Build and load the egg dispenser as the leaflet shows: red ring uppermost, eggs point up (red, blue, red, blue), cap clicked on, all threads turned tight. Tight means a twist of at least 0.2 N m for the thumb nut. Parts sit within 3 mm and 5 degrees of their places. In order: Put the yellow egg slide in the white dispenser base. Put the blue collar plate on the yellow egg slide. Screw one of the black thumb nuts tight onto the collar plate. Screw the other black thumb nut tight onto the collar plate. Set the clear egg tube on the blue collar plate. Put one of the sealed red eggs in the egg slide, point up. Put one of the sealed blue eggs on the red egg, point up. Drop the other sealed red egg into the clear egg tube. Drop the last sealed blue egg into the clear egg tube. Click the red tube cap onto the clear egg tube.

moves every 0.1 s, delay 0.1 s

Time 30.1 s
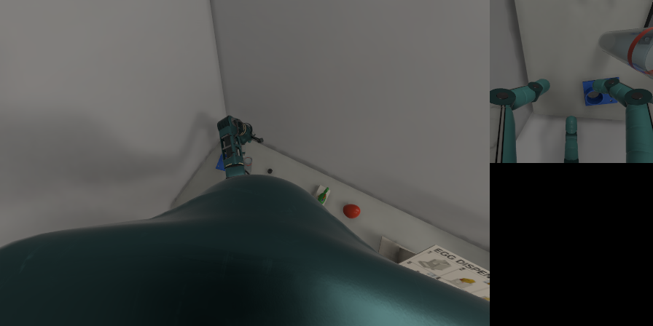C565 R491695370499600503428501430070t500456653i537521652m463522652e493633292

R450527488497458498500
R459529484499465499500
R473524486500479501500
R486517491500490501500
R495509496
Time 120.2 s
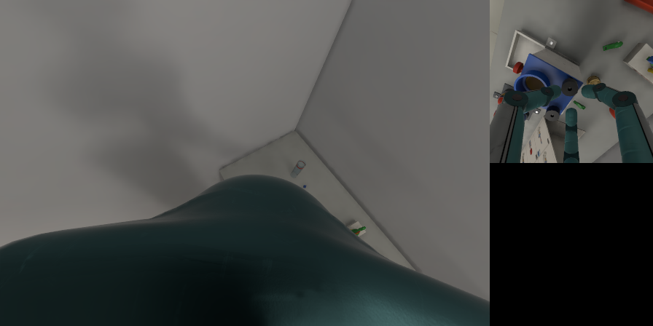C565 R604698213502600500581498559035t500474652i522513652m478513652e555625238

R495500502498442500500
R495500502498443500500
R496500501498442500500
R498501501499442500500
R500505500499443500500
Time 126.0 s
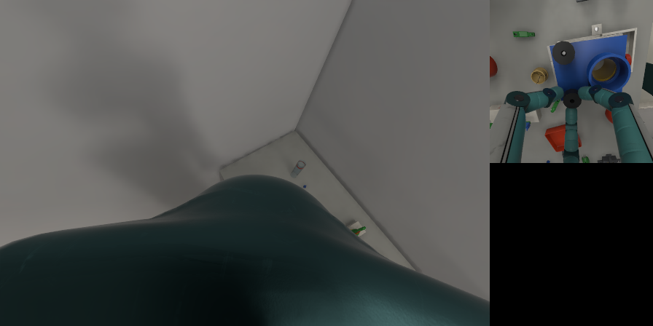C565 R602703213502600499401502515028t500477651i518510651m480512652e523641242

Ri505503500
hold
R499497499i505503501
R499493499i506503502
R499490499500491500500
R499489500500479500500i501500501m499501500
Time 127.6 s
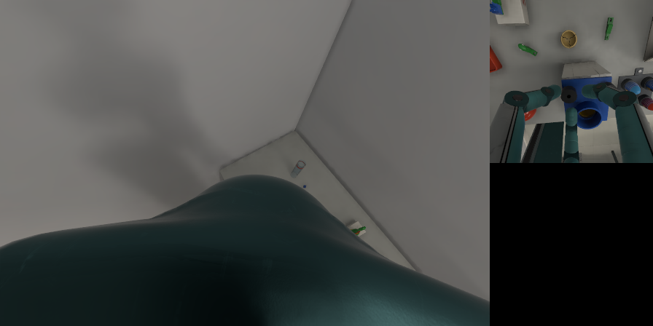C565 R603699213502600499513499401035t500474653i523513652m478513652e549626226

R503499499499442501500
R502499500499442501500
R501499501498442501500
R500500501498443500500
R500500501498442500500
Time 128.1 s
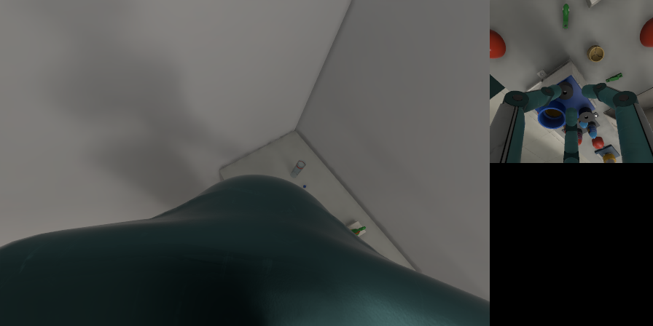C565 R604699213502600500592498462035t500474653i523513652m478513652e562616229

R499500501498442501500
R498500501498442501500
R498500501498443500500
R497501502498443500500
R496501502498442500500
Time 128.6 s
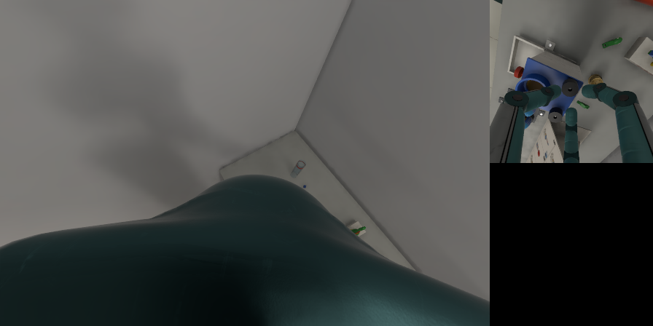C565 R603699213502600500580499560035t500474653i523513652m478513652e552627239

R496500502499442500500
R496500502499442500500
R496500501498442500500
R498500501498442500500
R499503500499443500500
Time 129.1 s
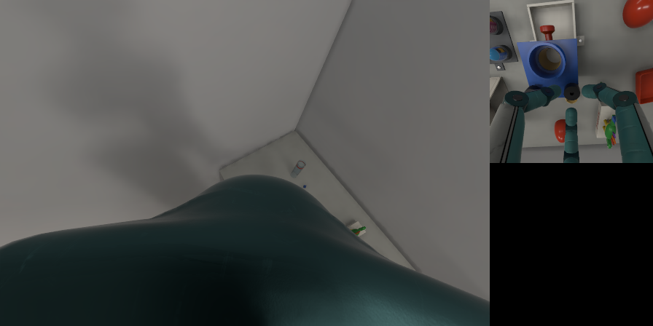C565 R602699214501600500487500599035t500474653i523513652m478513652e533638244

R499507500499443500500t500502500
R500511500499452499500t500505500i494497501m505497501
R500513499499464498500t500505500i491495501m508496501
R500510499500479499500t500505500i496498500m504498500
Ri498499499m502499499
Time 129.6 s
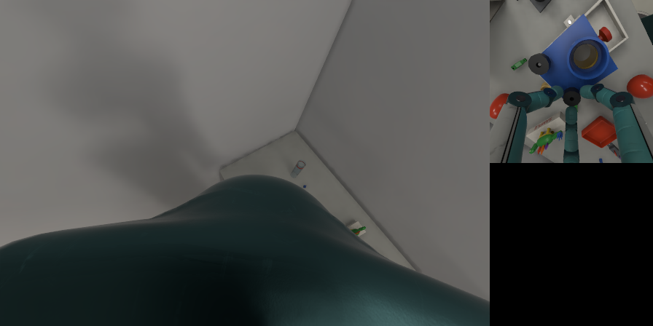C565 R602703213502600499418502557025t500479653i518510653m482510653e524641244

Rt500505498i493496496m507496496
Rt500511494i484491491m516491491
Rt500516491i478487487m522487487
Rt500513494i481489490m519489490
R500500500500501500500i481489490
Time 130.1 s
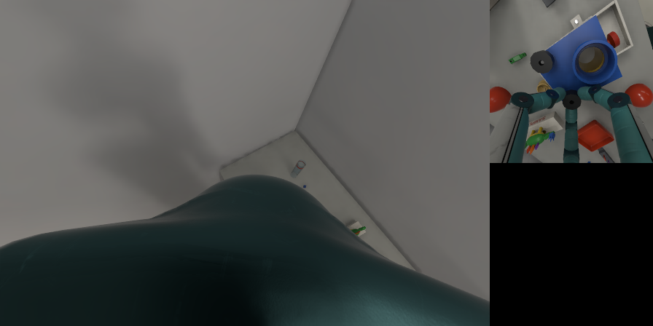C565 R602704213502600499416502554021t500482651i516510652m484509652e523641244

R500500501501515500500
R500500501501534500500t500513494
R500500501501547500500
R500500501501553500500t500515492i479488488m520488488
R500500501501554500500t500517491i477487486m523487486
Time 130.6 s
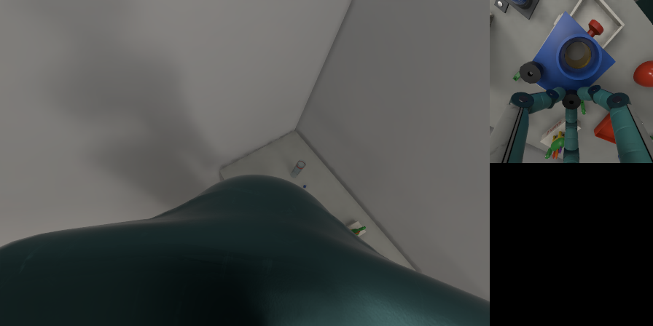C564 R602704214502600500452501588020t500482652i516509652m484509652e530639245

R500500501501554500500t500519489i475486483m525486483
R501500501501554500500
R501500501501555500500t500519490
R501500501501555500500
R501500500502554500500
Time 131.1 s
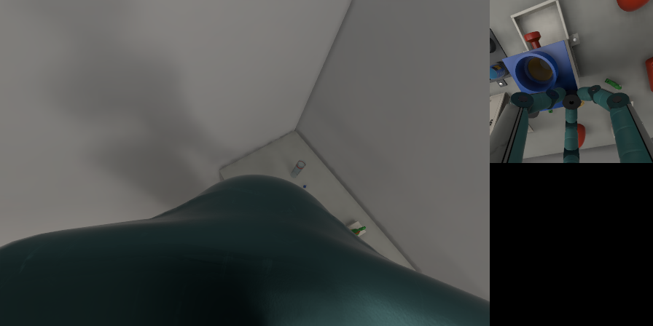C565 R602704213503600499538500593020t500482651i516509652m484509652e543633243

R501500500502554500500
R501499500502554500500
R501499500502554500500
R501500500503554500500
R501499500503555500500
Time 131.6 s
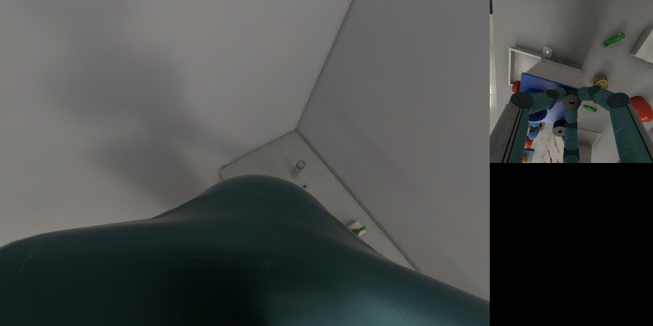C565 R602704213502600498598498521020t500482651i516509652m484509652e559621235

R501499500502555499500
R501499500502555499500
R501499499502554499500
R501500499502554499500
R500500499502555498500
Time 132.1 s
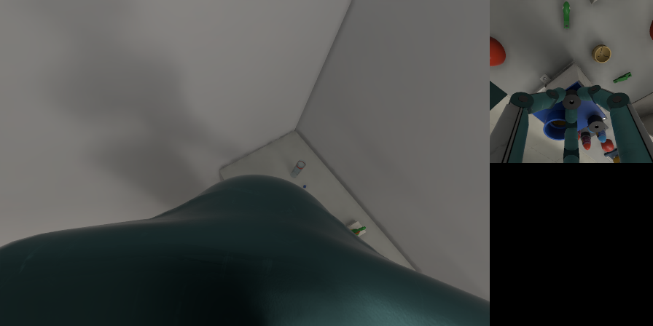C565 R602704213501600498565498424020t500481652i515509652m485509652e556620226

R500501500502556498500
R500501500503555497500
R500500499503555497500
R500500499502555498500
R500500500501555498500
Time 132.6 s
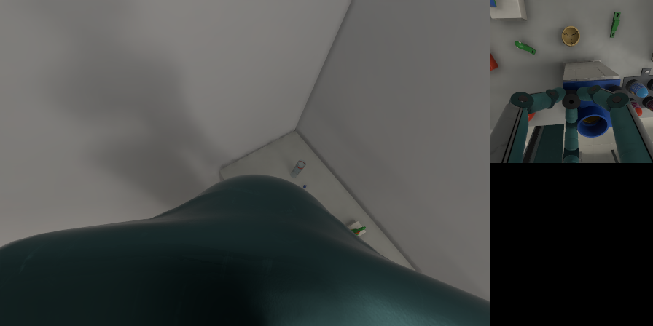C565 R602704214501600499473499404020t500482652i516509652m484509651e539633230

R500500500501554498500
R500499500501554498500
R500499500501554499500
R500500500501554499500
R500499500500552499500t500520489i476486485m524486485
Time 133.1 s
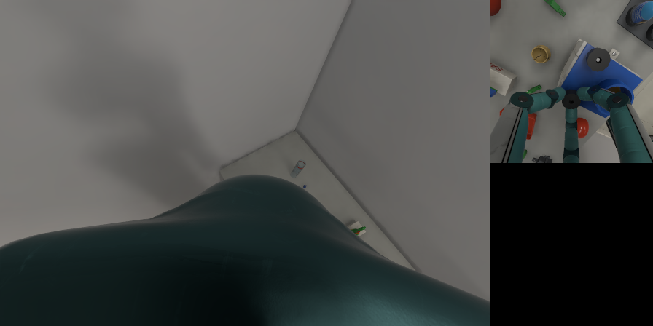C565 R602704214501600500405500468020t500482652i516509652m484509652e525640239

R499500500500541498500m525485483
R500501501501522498500
hold
hold
hold
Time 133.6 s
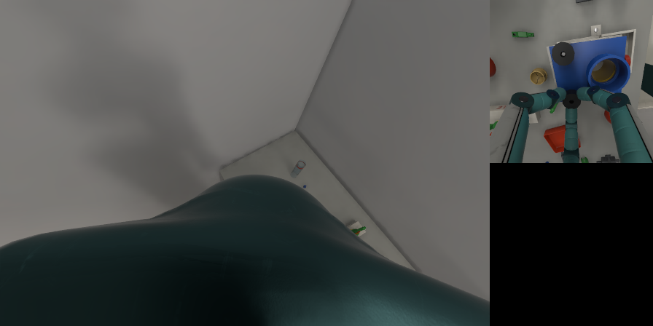C565 R602703213501600499401501514020t500482651i515509652m483510652e523641242

Rt500511495i486492492m515491492
Rt500501499i499499499m502499499
Rt500499500i501500500m499500500
R499501500t500499500i501501500m499501500
Rt500498500i502501500m498501500
Rt500498500m498501500
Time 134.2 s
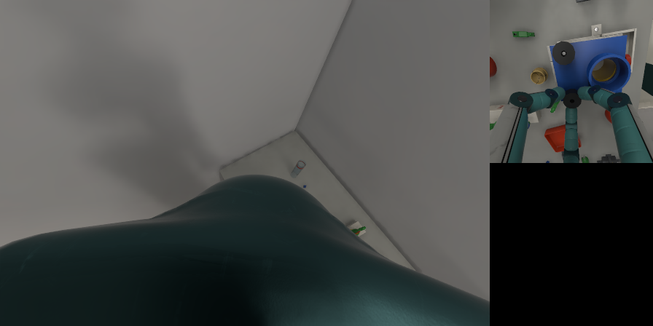C565 R602703213502600499401502515024t500480652i517510653m482511653e523641242

Rt500495500i505503500m497502500
Ri506504499m497502500
Ri507504500
Ri507504500
R498499498500500500500i508504501
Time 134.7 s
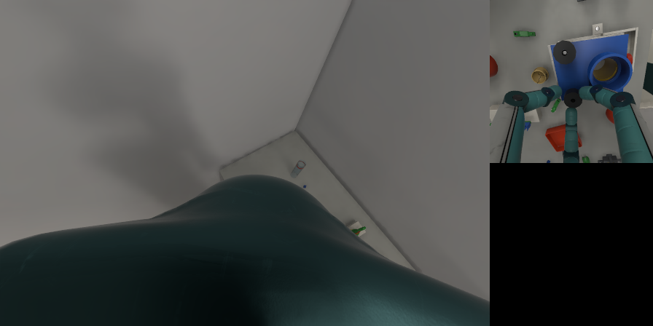C565 R602703214502600499401502515031t500475652i519511651m478513653e523641242

R498495498t500499500
R498492498500495500500i508504502
R499489498500484500500
R500490499500471500500
R501495499499457500500i500500501
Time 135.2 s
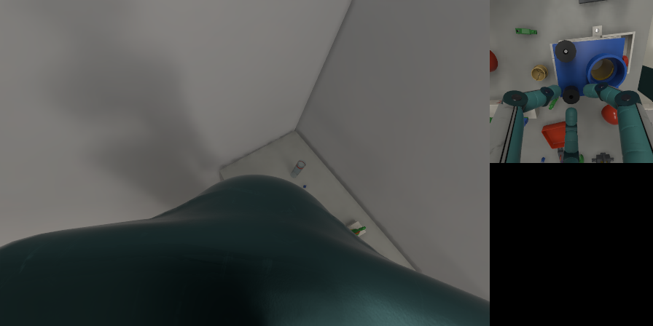C565 R602700214502600499400502500038t500474652i526515653m478513653e524641241

R501499500499448500500i496498500
R501500499499444500500
R501499499499444500500
R502499499499444501500i498499500
R503500498499444501500
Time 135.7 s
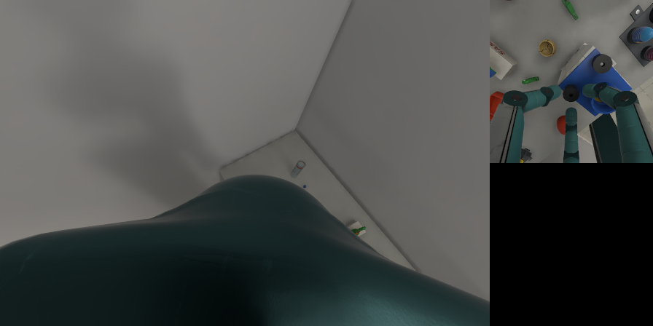C565 R602699213503600499441500419035t500474652i523513653m478513653e535635232

R504500499499444501500
R503500499499444501500
R503499499499444501500
R502499500499445501500
R502499500499445501500
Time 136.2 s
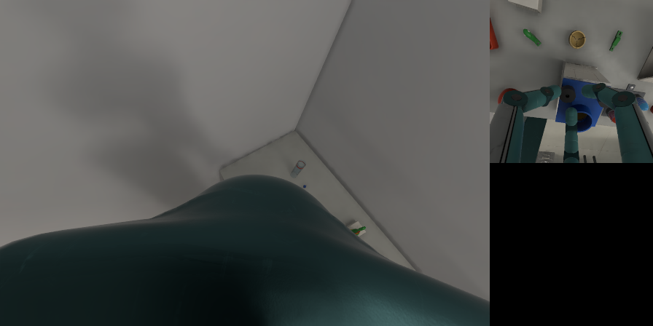C565 R603699213503600499538498408035t500474652i522513653m478513653e553623226

R501500500499444501500
R501499500498444501500
R501499501498444501500
R500500501498444501500
R499500501499444500500
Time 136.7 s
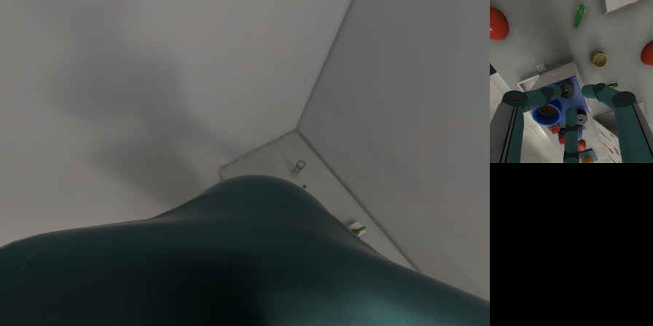C565 R604699213502600500599498483035t500474652i522513653m478513653e562617231

R498500502499445500500
R497502502498444500500
R495506502498444500500
R494510502498449500500t500504501i495497500m505497500
R497512501498460500500t500509501
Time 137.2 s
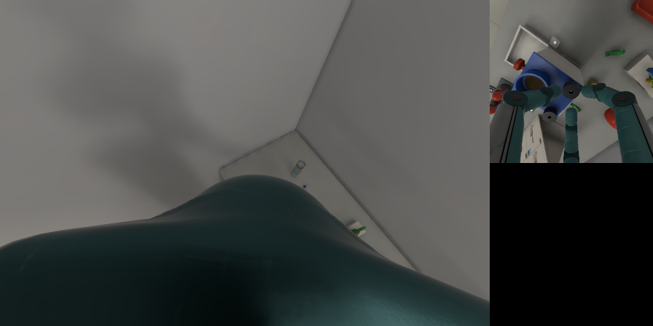C565 R602700213502600500567499574035t500474652i522513653m478513653e548630241

R499511501499474500500t500504500i495497500
R500506500500488500500t500506500i495497500m505497500
Rt500507497i491495496m508495496
Rt500514493i483490490m517490490
Rt500518490i477487484m522487485
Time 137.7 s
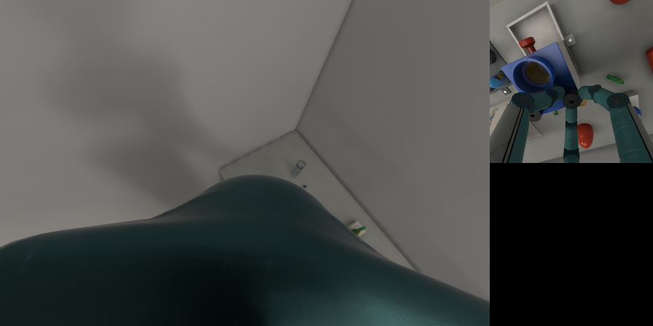C565 R602704213501600500540500592022t500481653i517510653m483510653e545632242

Rt500516491i479488486m521488487
Rt500518491i477487485m523487486
R500500500500510500500t500519490i475486484m524486484
R501500501500531499500
R501500501501548499500m525486484
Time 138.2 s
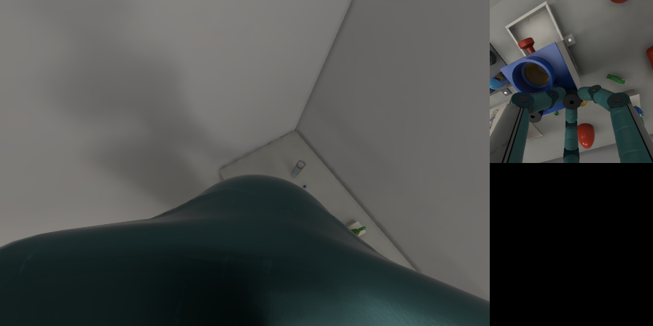C565 R602704213502600500550499587020t500482652i516510652m484509652e548630241

R501500500502555500500
R501500500502556500500
R501499500501556500500
R501499500502556500500
R501499500502556500500
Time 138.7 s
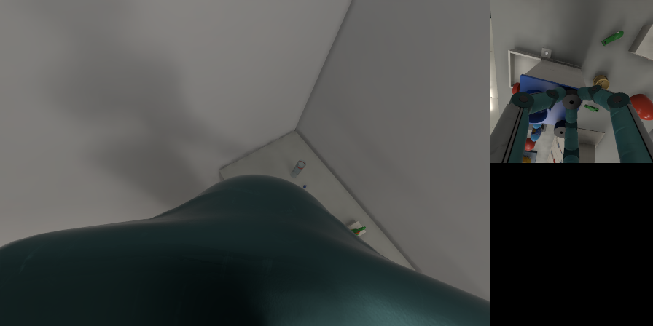C565 R602704213502600499600498507020t500482652i516509652m484509652e562617232

R501499500502556499500
R501500500502556499500
R501500499502556499500
R501500499502556499500
R499501500502557499500
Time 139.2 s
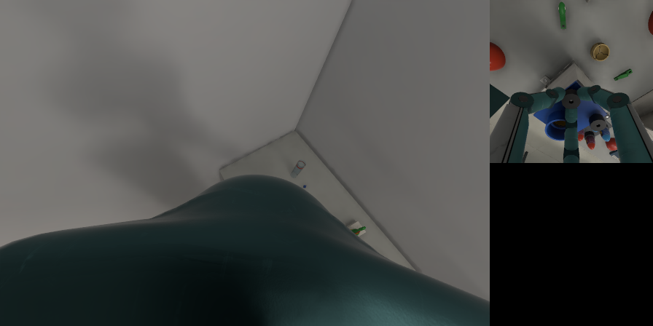C565 R602704213501600498560498420020t500480653i515509652m485509652e555621225

R499502500503557498500t500523488i477486485m522487485
R500501500503557497500
R500500500502557497500t500521488i477486484m523486484
R500500500501557498500
R500500500501556498500
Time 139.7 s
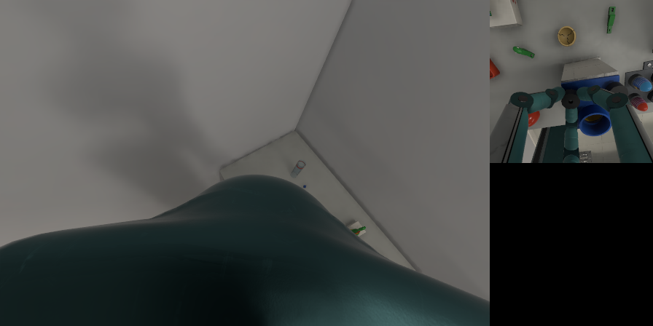C565 R602704213501600499463499407020t500480652i515509652m484509652e537634231

R500500501501556498500
R500500501501556499500t500522489i479486486m523485484
R501499500501546499500i478486485m523485484
R501499501501525498500i478486486m524484484
R500500500t500520490i478486485m524484484
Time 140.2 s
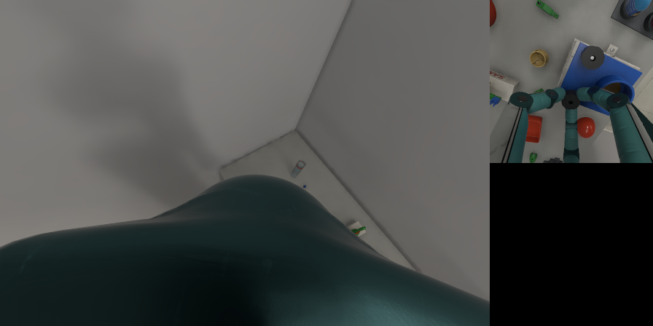C565 R602704213501600499405501470020t500482651i515509651m483510652e526640239

Ri478486485m525483483
Ri478486485m526483483
Ri479487486m526483483
R500500502500503500500i479487486m526483483
R499500502501514500500i479487486m526482483
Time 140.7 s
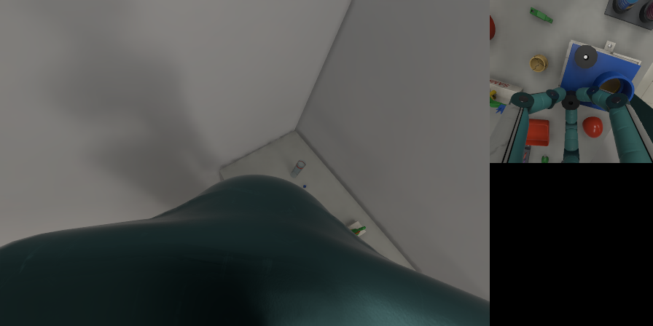C564 R602704213502600499404502473020t500482652i514508651m482510652e525640239

R499500502501526500500i479487486m526482482
R499501502501523500500t500518490m527482482
Rt500515492i478487485m527481482
Rt499512493m527482482
Ri478488485m527482482
